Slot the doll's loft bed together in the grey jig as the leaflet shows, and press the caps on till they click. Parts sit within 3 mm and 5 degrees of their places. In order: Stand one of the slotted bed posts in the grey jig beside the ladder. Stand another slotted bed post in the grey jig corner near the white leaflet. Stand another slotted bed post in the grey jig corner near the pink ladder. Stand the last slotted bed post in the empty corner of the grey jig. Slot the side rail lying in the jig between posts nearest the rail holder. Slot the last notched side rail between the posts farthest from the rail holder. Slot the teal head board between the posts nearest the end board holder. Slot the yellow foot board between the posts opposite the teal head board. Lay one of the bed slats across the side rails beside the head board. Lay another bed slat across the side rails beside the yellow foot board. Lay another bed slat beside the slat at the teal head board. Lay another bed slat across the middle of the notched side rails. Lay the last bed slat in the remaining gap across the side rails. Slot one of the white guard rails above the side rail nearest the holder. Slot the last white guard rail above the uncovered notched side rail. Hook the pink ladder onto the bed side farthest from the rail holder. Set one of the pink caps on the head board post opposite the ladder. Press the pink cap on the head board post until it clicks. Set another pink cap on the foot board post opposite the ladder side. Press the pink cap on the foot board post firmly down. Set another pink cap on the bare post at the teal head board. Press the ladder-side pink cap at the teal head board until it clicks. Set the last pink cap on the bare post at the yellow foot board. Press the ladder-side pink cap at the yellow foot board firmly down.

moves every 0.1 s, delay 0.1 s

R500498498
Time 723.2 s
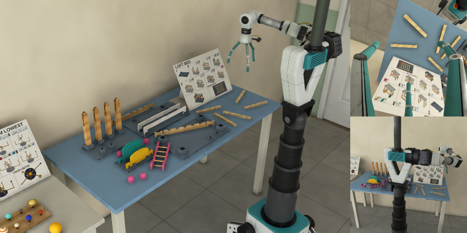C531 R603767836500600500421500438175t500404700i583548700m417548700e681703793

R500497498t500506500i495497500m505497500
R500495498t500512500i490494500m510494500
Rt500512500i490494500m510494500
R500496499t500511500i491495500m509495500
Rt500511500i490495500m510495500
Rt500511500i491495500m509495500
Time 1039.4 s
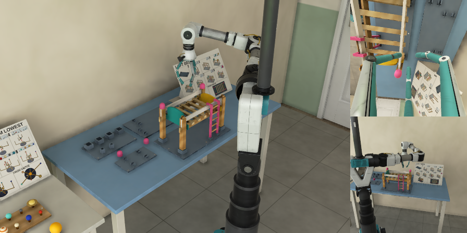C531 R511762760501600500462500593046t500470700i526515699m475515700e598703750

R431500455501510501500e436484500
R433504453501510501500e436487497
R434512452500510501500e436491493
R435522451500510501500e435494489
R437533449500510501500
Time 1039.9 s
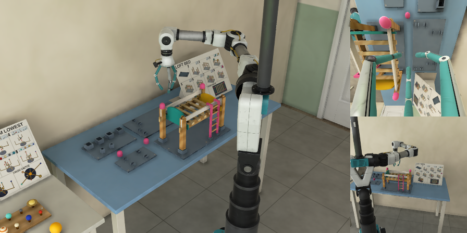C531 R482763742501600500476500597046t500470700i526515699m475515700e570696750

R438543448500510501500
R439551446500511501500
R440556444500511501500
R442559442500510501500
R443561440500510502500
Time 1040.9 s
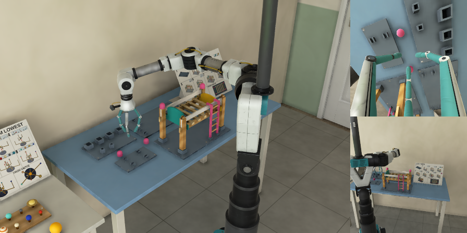C531 R433806698501600500505500600046t500470700i526515699m475515700e516711724

R477528468500505501500
R484519477
R490512485500502502500
R495505491
hold
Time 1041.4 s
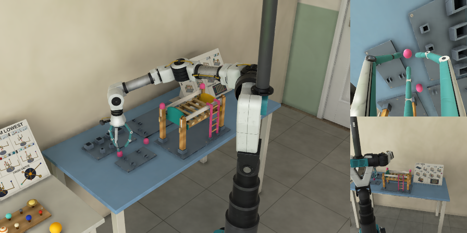C531 R423818685501600500512500599046t500470700i526515699m475515700e505719710

R500500498
hold
hold
hold
R501501499
R501504499
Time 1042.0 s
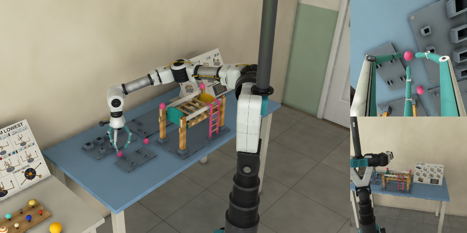C531 R422819684500600500512500599046t500470700i526515699m475515700e505720709

R500511499
R500516499
R500517499
R501515499
R501510499
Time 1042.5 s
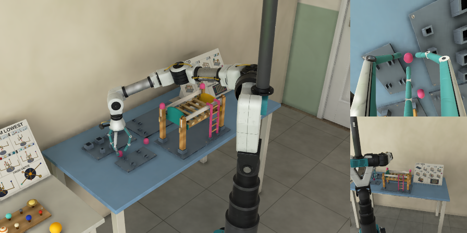C531 R422824684500600500512500599046t500470700i526515699m475515700e504722708

hold
R500502499
hold
hold
hold
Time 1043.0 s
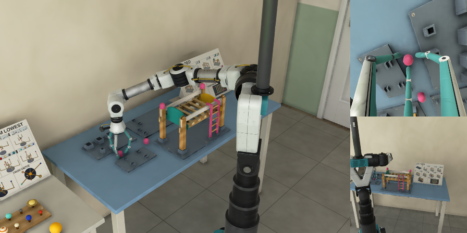C531 R422827684500600500512500599046t500470700i526515699m475515700e504724707

hold
Rt500506500i496497500m505497500
R502498498t500512500i491495500m510494500
Rt500504499i496498499m504497499
Rt500509497i489494497m511493496
Rt500503500i498499500m503499500
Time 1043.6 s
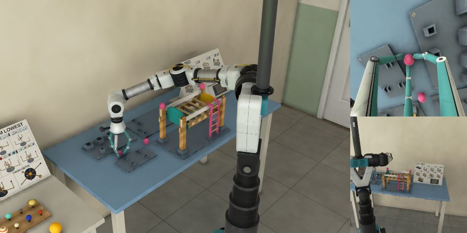C531 R422827684500600500512500599030t500479699i519511699m482510699e504724707

Rt500498501i502501501m499501501
Rt500504499i494496498m506496498
Rt500510496i485491495m515491494
Rt500515495i481489493m519489493
hold
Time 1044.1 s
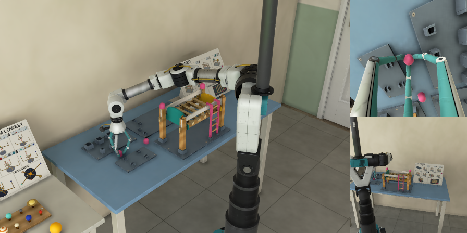C531 R422827684500600500512500599025t500481698i517510698m484509698e504724707

Rm518490493
hold
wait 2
R506494499500499500500t500520492i473485488m527485488
R512488499500498500500t500522492i471484487m529484487e506490512
R524476501500495500500t500522492i470483486m530483486
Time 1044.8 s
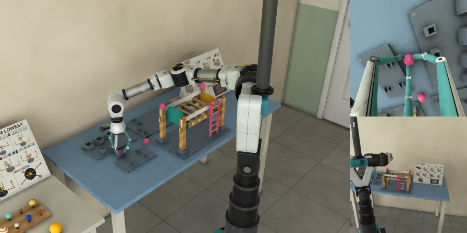C531 R423827684500600500512500599024t500482698i517510698m485509698e504724707

R536465502500492501500t500522492i468481485m532481485
R551452502500489501500
R562442502500487501500
R571434502500485500500
R575430502500484500500
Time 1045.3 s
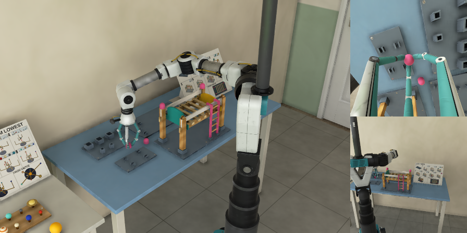C531 R437812685498600500500500600023t500483697i517509698m485509698e515712723

R578428502500483500500
R578428502500483500500e563467538
R579430502500483500500i467483485
R578433502500483500500
R576441502501483500500
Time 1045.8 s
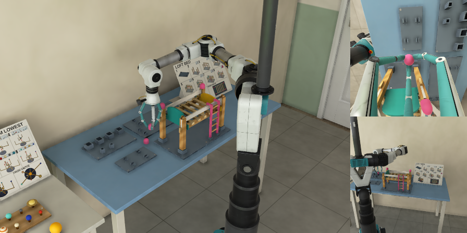C531 R468784686495600500477499597023t500483697i517510698m485509698e541698741

R571450502501484500500
R563462501501486500500
R554474501501488499500
R542489500500491499500
R532501500500493499500
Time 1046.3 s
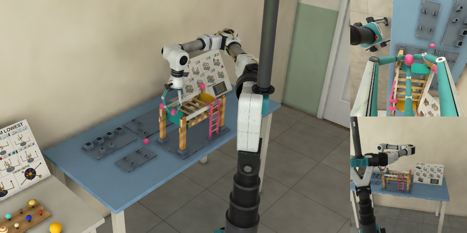C531 R496764687493600500457497590023t500483697i516510698m485509698e565694749

R521508499500495499500
R513509499
R507506499
R503504499
Rt500521493m532483485
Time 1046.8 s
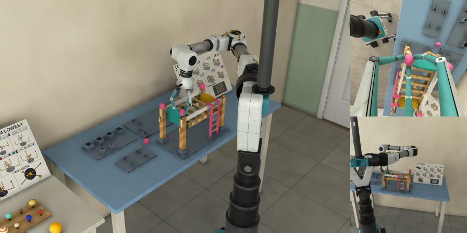C531 R505766688493600499451497587023t500483697i516510698m485509698e573696750

hold
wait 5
R500499498
hold
hold
hold
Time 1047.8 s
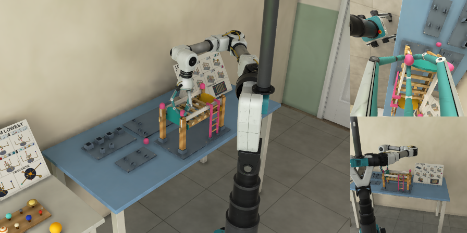C531 R505767688494600499451498587023t500483697i516510698m485509698e572697750

R501499499501500501500
R502500498502501503500
R503501498503502505500
R503501498503502504500
R502501498
R501502499
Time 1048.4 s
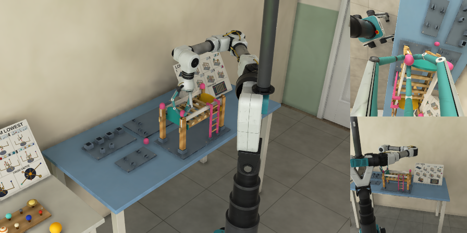C531 R506768688490599502452494588023t500483697i516510698m485509698e573697750

R501504499
R501506499
R501506499
R501506498
R500505498t500520494i467482484
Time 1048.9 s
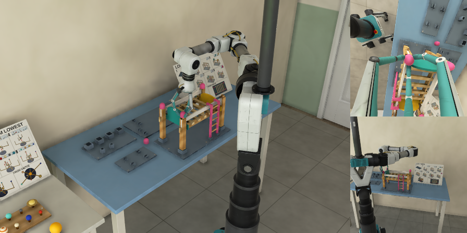C531 R506770688490599503453493588023t500483697i516510698m485509698e573697750

R501505498
R500505499
R501504499
Rt500519493i468484485m531484485
R501499499
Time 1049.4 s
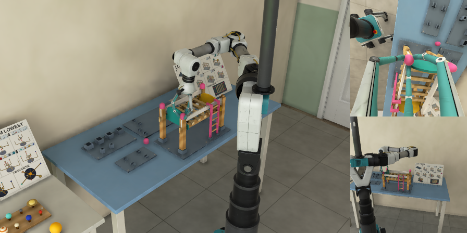C531 R506772688489599503453493588023t500482698i516510698m485509698e573698750

hold
Rt500518494m530485486
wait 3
Rt500510497i482491493m517491493
Rt500501500i498499500m502499500
Rt500499500i501500500m499500500
Rt500499500i501501500m499501500
Rt500498500i501501500m499501500
Rt500498500i501501500m498501500
Rt500497500i503502500m497502500
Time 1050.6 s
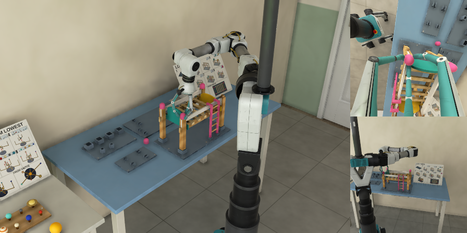C531 R506772688489599503453493588029t500480698i519511699m483511699e574698750

Ri502501500m497502500
Rt500497500i502501500m496502500
Rt500496501i502501501m497501501
hold
Rm499501501
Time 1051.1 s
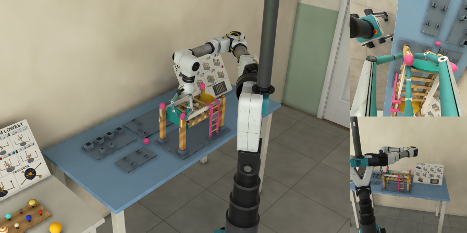C531 R506772688489599503453493588039t500474699i522513699m477513699e574698750

R500496498i501500500
R500493498500500498500
R499487499499500496500t500499501
R498482499499500494500
R498480499498500493500
R499481499499500493500m499500500
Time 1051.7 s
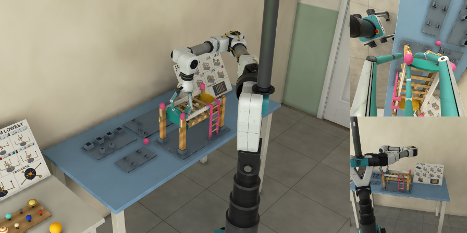C531 R506769688493600502453495588041t500473700i523513699m477514700e572697750

R499485499499500495500
hold
hold
R501498499500500499500
hold
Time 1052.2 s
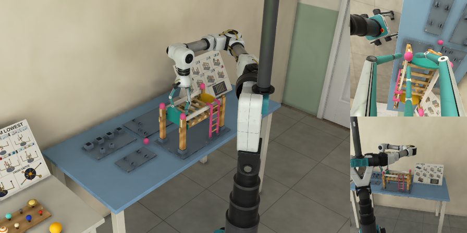C531 R505764688499600500452500588042t500473700i523513699m476514700e568696750

hold
Rt500510500i492495500m509495500
Rt500511500i490494500m510494500
Rt500512500i490494500m511494500
Rt500508500i492496500m508495500
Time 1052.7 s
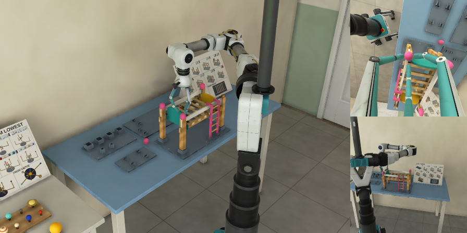C531 R506764688500600500452500588026t500481700i517510699m483510700e568696750

hold
hold
hold
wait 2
R501503498
R501507498
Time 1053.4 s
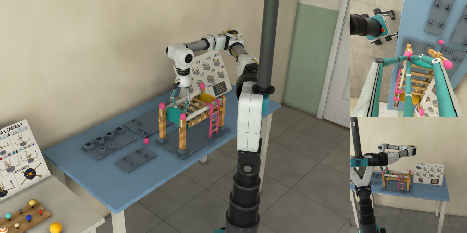C531 R506764688500600500452500588009t500489700i509506699m491505700e568696750

R501510499
R500511499
R500510499
R501510499t500500499
R501511499i501500501m500501500
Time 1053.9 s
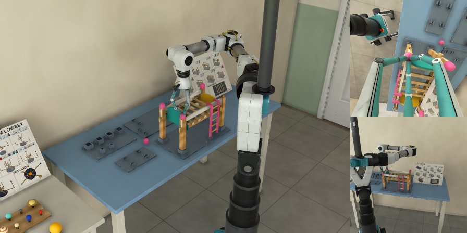C531 R505767688500600500452500588009t500489700i509506699m490505699e568696750

R501512499t500501499m501501500
Ri498499502m503501500
R501510499t500503500i495498501m506498499
Rt500503501i493496500m508496499
R501509500
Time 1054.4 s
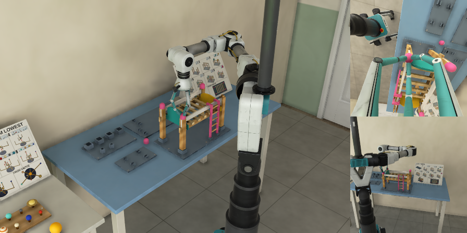C531 R505768688500600500452500588014t500489699i512507701m488508700e568697750

R501504500
R501498500
R501492500
R501487500
R502487499t500502499i497498497m504497498
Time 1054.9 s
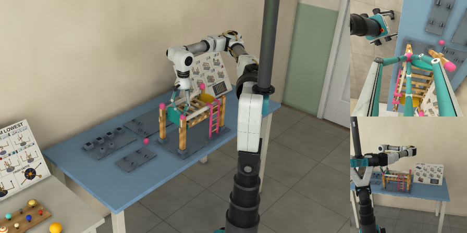C531 R505766688500600500452500588010t500489700i510506701m491506700e568697750

Ri501501497m499499499
Rt500498500i502501499m497501501
Ri502501501m497501501
Rm498501501
hold
Rt500495500i505503500m495503500
Rt500489500i509506500m490506500
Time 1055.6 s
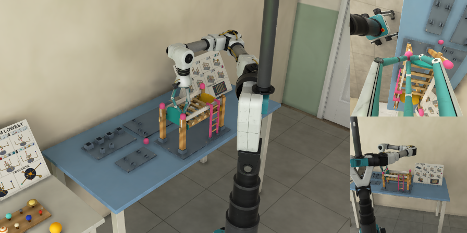C531 R506764688500600500452500588009t500489700i510505700m491505700e568696750

Rt500485500i513508500m486508500
Rt500487500i511507500m488507500
Ri507504500m493504500
hold
hold
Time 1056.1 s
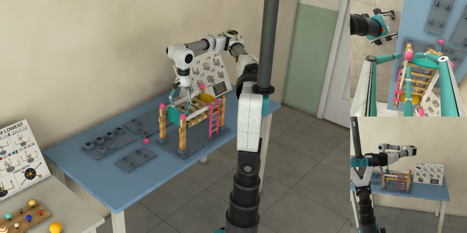C531 R506764688500600500452500588045t500471700i524515700m475514700e568696750

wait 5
R497498498
R492497497500501500500
R481495496500503500500e488494498
R468492496500505500500
R454488498500508500500
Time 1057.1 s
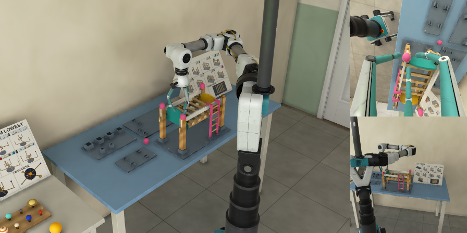C531 R502763688500600500454500589046t500470700i525515700m474514700e566695749

R443485501500510500500
R437486509500511501500
R435491518501512501500e465494487
R437502527501513501500e473498490
R442515535501513501500e477503491
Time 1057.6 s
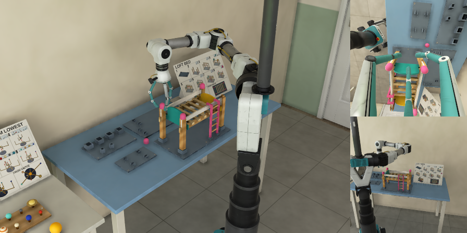C531 R478759691501600500467500595046t500470700i525515700m474514700e550692744

R450530539500512501500
R460544541500511501500
R470555537501508501500
R478563532501506502500
R486567523501504502500
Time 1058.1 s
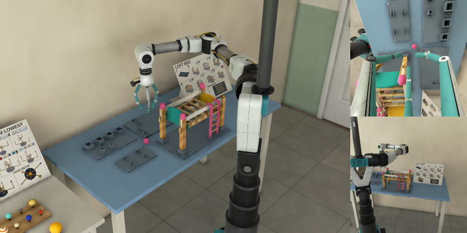C531 R459774707501600499482501598046t500470700i525515700m474514700e541696741

R492568515501503502500
R496566508e494525497
R499564503
R500558500
R501551499
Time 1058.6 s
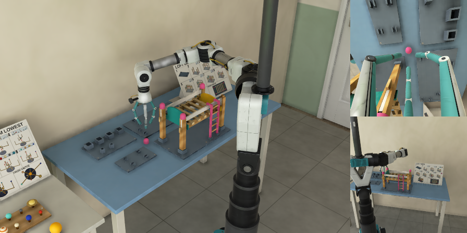C531 R456802713500600500486500599046t500470700i525515700m474514700e538707740

R501541499
R501531499
R501522499
R501513499
R501507498500500500500
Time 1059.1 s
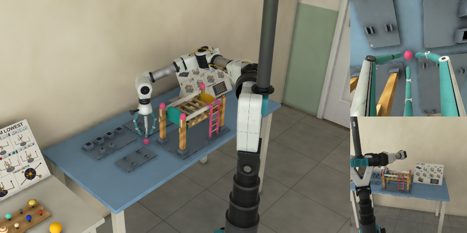C531 R456818713500600500486500599046t500470700i525515700m474514700e536714738

hold
hold
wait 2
R501501499
R500504499
R500511499
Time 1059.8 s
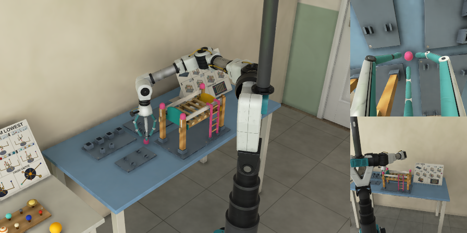C531 R456819713500600500486500599046t500470700i525515700m474514700e536715738

R500516499
R501517499
R501514499
R501509499
R501505499
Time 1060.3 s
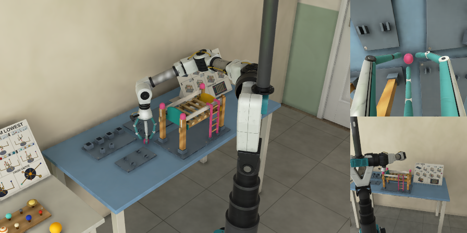C531 R456825713500600500486500599046t500470700i525515700m474514700e535718737

hold
hold
R500499498
hold
hold
hold
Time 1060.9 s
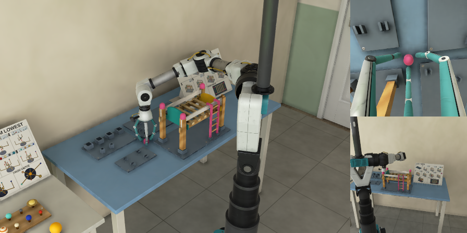C531 R456827713500600500486500599046t500470700i525515700m474514700e534719737

Rt500506500i495497500m505497500
Rt500511500i490494500m510494500
Rt500504499i495497499m505497499
Rt500509497i489493496m512493496
Rt500503500i498498500m503499500
Rt500506500i493496499m507496499
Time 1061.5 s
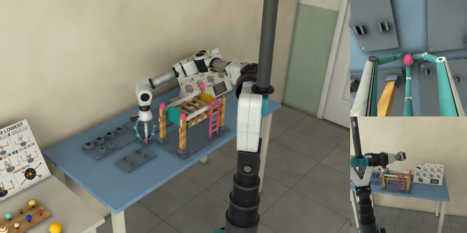C531 R456827713500600500486500599028t500479698i517510698m483510699e534719737

Rt500511497i485492495m514492495
Rt500516494i479488491m521487491
Rt500515495i480489492m519488492
Rm519488492
Ri480488492m520488492
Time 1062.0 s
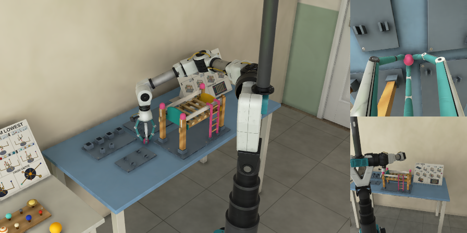C531 R456827713500600500486500599024t500482698i516510699m484509699e534719737

hold
hold
R501495499t500516495i477487491m523487491
R502489500t500517494i476487490m524486490
R503479505500501500500
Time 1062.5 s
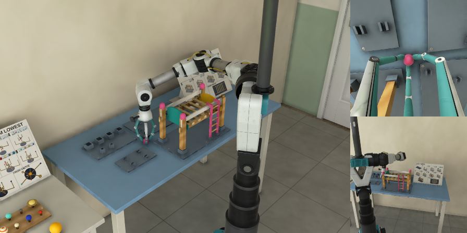C531 R456827713500600500486500599024t500482698i516509699m484509699e534719737

R506469514
R512459528500503500500
R519450542500504500500i475486489m525485489e533476519
R527443556500505500500t500517494
R533439564500506500500
